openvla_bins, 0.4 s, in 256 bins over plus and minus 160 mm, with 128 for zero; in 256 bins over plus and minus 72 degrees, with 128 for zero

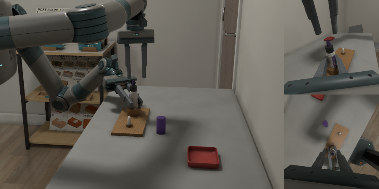R -21 -72 1397, 2 97 24, -98 6 -17, 45. L -26 32 1436, 46 58 -68, -87 15 -46, 30. Base. Camera 1312, 0 -95 -31

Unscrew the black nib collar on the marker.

124 155 144 132 137 132 89 128 128 128 128 128 128 0 128 128 128
